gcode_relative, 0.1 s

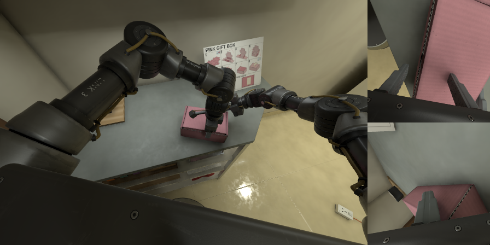R 660 -78 61, 0 79 -61, -34 -58 -74, 0. L 505 -32 96, 12 0 -99, 99 1 12, 76. Base. Head 11 54. Camera 122 15 652, 57 12 -81, 20 -98 0

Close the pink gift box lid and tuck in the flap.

T2 G91 G1 X-0.5 Y0.2 Z-1.5 A0.0 B0.0 C0.0 S75.9
